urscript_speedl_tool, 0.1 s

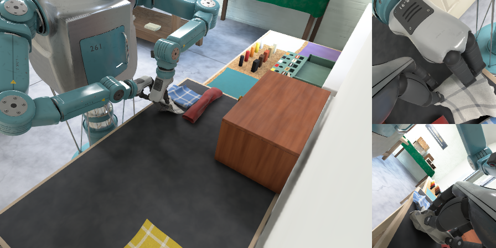R -100 615 842, 34 88 32, 49 -46 74, 2, tips 15 38 125, 21 57 125, 4 51 126. L -43 616 796, 31 89 34, 51 -46 73, 1, tips 15 -36 126, 20 -52 126, 4 -51 126. Base. Camera 687, 4 67 74, 100 -6 0

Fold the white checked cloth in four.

speedl(in_tool([0.011, -0.083, 0.025, 0.00, 0.00, 0.00]), a=5) # right
rq_move(255) # right
set_thumb([0.000, 0.000, 0.000]) # right
set_index([0.000, 0.000, 0.000]) # right
set_middle([0.000, 0.000, 0.000]) # right
speedl(in_tool([-0.001, -0.083, 0.021, 0.00, 0.00, 0.00]), a=5) # left
rq_move(255) # left
set_thumb([0.000, 0.000, 0.000]) # left
set_index([0.000, 0.000, 0.000]) # left
set_middle([0.000, 0.000, 0.000]) # left
set_base([0.000, 0.000, 0.00])
